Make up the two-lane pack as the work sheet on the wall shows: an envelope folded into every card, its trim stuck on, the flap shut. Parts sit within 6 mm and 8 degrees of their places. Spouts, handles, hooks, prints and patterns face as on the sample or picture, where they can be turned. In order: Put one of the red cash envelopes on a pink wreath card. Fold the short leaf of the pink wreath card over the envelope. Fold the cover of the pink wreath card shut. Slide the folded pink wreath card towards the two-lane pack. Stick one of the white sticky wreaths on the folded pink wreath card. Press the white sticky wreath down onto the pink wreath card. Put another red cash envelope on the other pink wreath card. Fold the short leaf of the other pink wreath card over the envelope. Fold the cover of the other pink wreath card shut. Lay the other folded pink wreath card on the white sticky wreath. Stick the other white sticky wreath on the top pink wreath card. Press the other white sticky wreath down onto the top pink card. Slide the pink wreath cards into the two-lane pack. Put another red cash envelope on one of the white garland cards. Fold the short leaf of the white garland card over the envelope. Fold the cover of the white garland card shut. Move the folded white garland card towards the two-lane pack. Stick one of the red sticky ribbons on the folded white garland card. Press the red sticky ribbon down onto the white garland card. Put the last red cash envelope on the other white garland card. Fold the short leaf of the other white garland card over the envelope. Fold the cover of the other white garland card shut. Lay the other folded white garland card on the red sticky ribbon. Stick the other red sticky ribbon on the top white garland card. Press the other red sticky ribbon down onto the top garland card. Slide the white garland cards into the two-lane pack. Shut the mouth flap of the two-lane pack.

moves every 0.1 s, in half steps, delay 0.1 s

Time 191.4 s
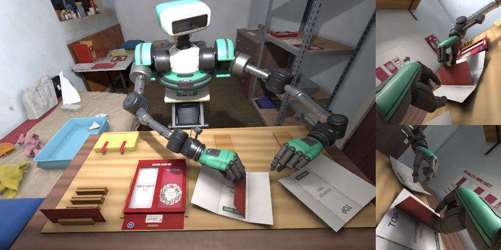C537 R531619328549580466577442473004t515533625i515561626m506543573r490540565l478540558e437599414 L562615335448582475575558533016t515475625i515431625m507457574r490460566l478461559e600588435

R475512508504500512500l501500501
R475518508505500517500e475482494
R479522507505500521500
R481524507508500523500
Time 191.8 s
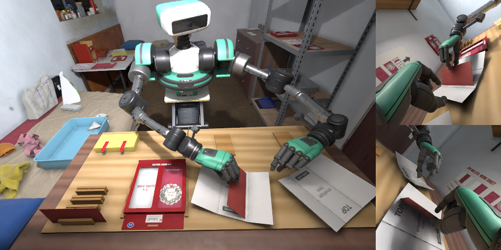C537 R525623329540586468582451472004t515533625i515561626m506543574r490540566l479540559e432596413 L562615335448582475575558533016t515475625i515431625m507457574r490460566l478461559e600588435

R483526507507500521500
R485524505505500517500 L500500500e495510497
R485518505504500512500 L498510500e493518497
R485506505503502504500 L498526500e489524498
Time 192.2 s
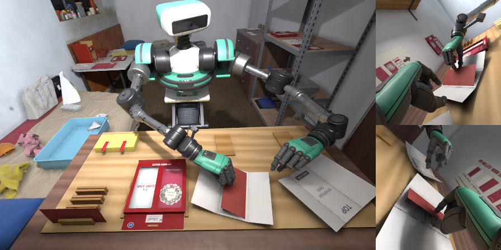C537 R522628330530591471587462470004t515533625i515561626m506543574r490540566l479540559e432594413 L562616335448582475575558533016t515475625i515431625m507457574r490460566l478461559e599590435

R489496498502506489500 L496542503e492528499
R501484484501510471500 L490554504e492528499
R509488468502514461500 L485556505e494524503
R517500457501514457500 L481544505
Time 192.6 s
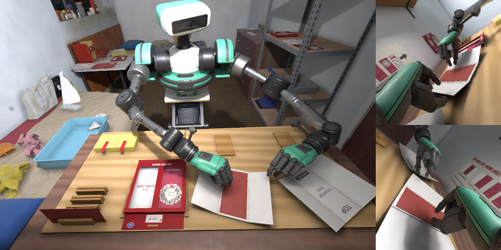C537 R522626327541586470579450464004t515533625i515561626m506543574r490540566l479540559e431598414 L560626335448582475575558533016t515475625i515431625m507457574r490460566l478461559e597595435

R516518461501512465500 L479528507
R510530476499508480500 L481516507
R503528491499504492500 L487504506
R500520498 L492498503
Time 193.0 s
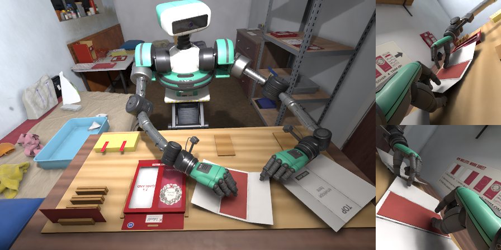C537 R525630322553579468567438460003t515534624i515561626m506543574r490540566l479540559e439604416 L556630336448582475575558533016t515475625i515431625m507457574r490460566l478461559e598597436

R500510500 L492484499
L487470494500496502500
R502504500500500500500t499495501 L475458486498490502500
Rt499494501 L462452478497484505500
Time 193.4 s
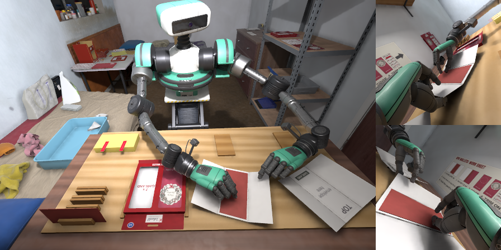C537 R525631321553578468567438460000t516538623i515561626m506543574r490540566l479540559e440604416 L554625335448581473573558535016t515475625i515431625m507457574r490460566l478461559e599596437

R500504502t499493501 L449454470497480505500
Rt499492502 L440462467497478507500
Rt499492502 L435476472497480507500e499496496
Rt499491502 L434486482497484505500
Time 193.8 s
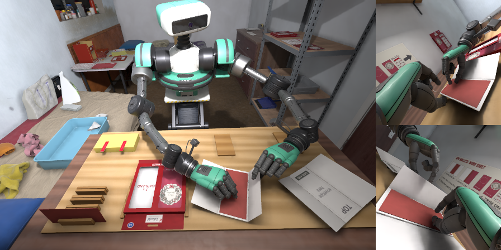C537 R525631322554578468567437460000t515537623i515561626m506543574r490540566l479540559e440604416 L542617329449579465566562543016t515475625i515431625m507457574r490460566l478461559e599595437

Rt499490502 L442496491498488502500
L458500501
Rt499489503 L474504504
Rt499489503 L490502502498498500500
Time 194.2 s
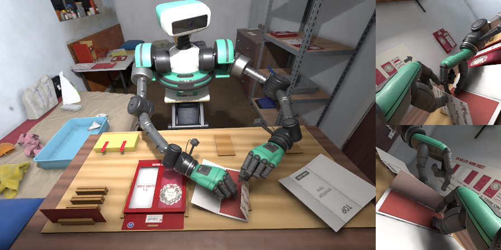C537 R525631322554578468567437460001t515536623i515561626m506543574r490540566l479540559e440605416 L533617328451578461563563546016t515475625i515431625m507457574r490460566l478461559e599595436

Rt499489503
Rt500488502 L502500500500500500500
L500500500
Rt500487502
hold
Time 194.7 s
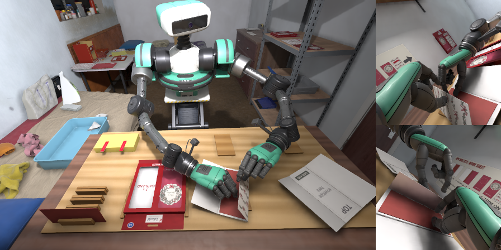C537 R525631322554578468567437460002t515535624i515561626m506543574r490540566l479540559e439605416 L533617328451578461562563547016t515475625i515431625m507457574r490460566l478461559e599595436

hold
R498500500t500487502 L502502502t501493500i500505500
R498490500t500486503 L504506501
R492484503 L501508504t500493500i500505500
R483482507500498502500 L495512505t499494500i500506500
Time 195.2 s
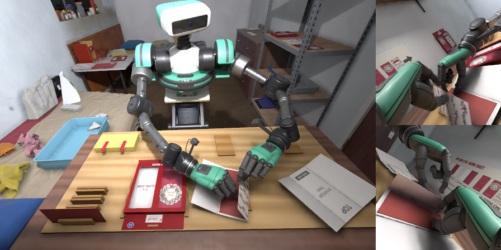C537 R525629322554578468567437460008t515529625i515561626m506543574r490540566l479540559e438604416 L534618329451578461562563547008t516469625i515436626m507457574r490460566l478461559e599596437

R465474520501494504500t499495500 L487524508t499495500i500505500
R451464536503488506500t499501499e425488502 L481536505t500495500i501506500
R434466555506480511500t500509498 L482542491t501495499i501505499
R426474569506474513500t500510498 L491538471t501486495i502514495m500500498r500500498l500500498
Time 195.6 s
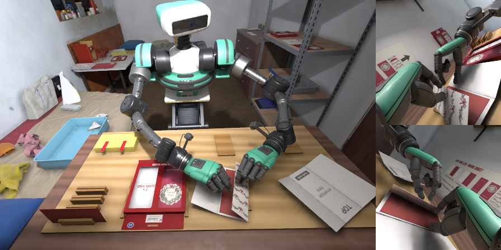C537 R517624326553580471571440462013t514524626i515561626m506543574r490540566l479540559e425602416 L531623329451578461562563546000t515463625i516442626m507457574r490460566l478461559e597599437

R423492573508474513500 L503530453t500500499i500501500m499500500r500500501l501500500
R428504566508478511500 L511516440t500503501r500500501
R443508552505484507500 L513508443m500500501l500500501
R461506535503488506500 L511510456
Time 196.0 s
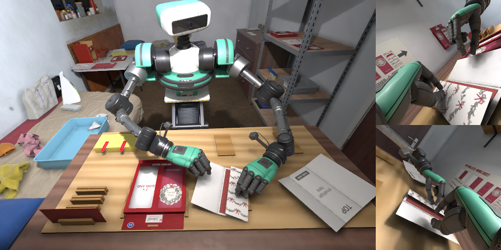C537 R504623339550585481580447471005t515532624i515561626m506543574r490540566l479540559e412603420 L531628321450578461562563546000t515461624i516445625m506457574r490460566l479461559e590601431

R481504519 L506508475
L504506489
L504506497
Lt499503500
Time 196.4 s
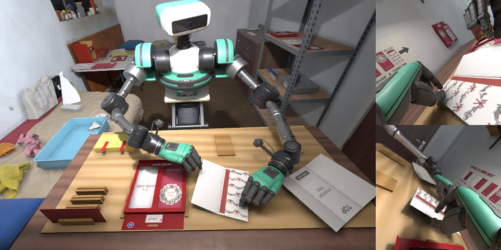C537 R499623343548586485582449474004t515533624i515561626m506543574r490540566l479540559e408603422 L533629315451578461563563546000t516460624i516444625m506457574r490460566l478461559e583601425

hold
Lt498505501
Lt498505502
R504498499t501495500i500505499 Lt498506502
R508498497t501493500i500508499 L500506500
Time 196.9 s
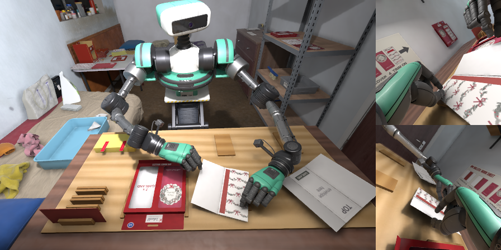C537 R499623343548586485582449474006t515532624i515561626m506543574r490540566l479540559e408603422 L533629315451578461563563546000t515460624i516444625m506457574r490460566l478461559e583601425

R512506496t500493500 Lt499507502
R514520496 Lt498507502
R517532495 Lt498508502
R521536493e519508495 Lt498509502
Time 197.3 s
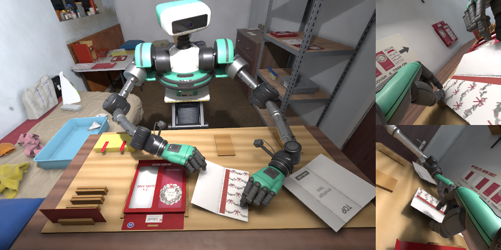C537 R501626343548586485582449474016t515525624i516568625m506543574r490540566l479540559e411605421 L533629315451578461562563546000t515459624i516444625m506457574r490460566l478461559e583601425

R523532492 Lt498510502
R521520491
R519502493 Lt498511502
R513482494
